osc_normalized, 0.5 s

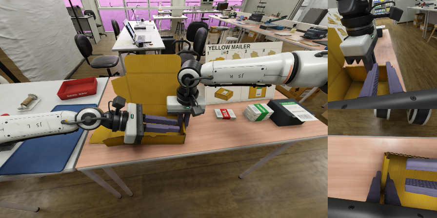R 458 -76 823, 1 -1 -100, -1 100 -1, 8. L 413 -36 903, 16 -92 -35, -99 -17 0, 20. Base. Head 0 44. Camera 152 0 1240, 72 0 -70, 0 -100 0

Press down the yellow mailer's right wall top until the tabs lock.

[0.000, 0.000, 0.000, 0.000, 0.000, 0.000, 0.92, 0.005, -0.160, -0.137, -0.003, 0.002, 0.010, 0.69, 0.000, 0.000, 0.000, 0.000, 0.000]
